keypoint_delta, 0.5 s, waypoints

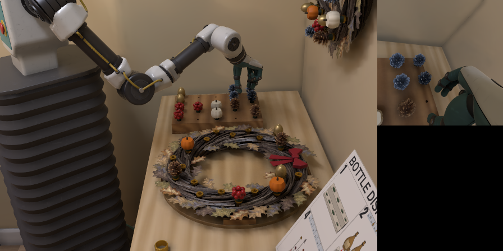R 158 627 1418, 0 100 0, 73 0 68, 40, tips 15 19 124, 24 74 126, 6 74 125, -10 40 66, -21 39 59. Base. Camera 721, -3 47 88, 100 6 0

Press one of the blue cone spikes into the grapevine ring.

R467512634501501501501501501t500499500i501500500m500500500r500500500l500500500 B500500500
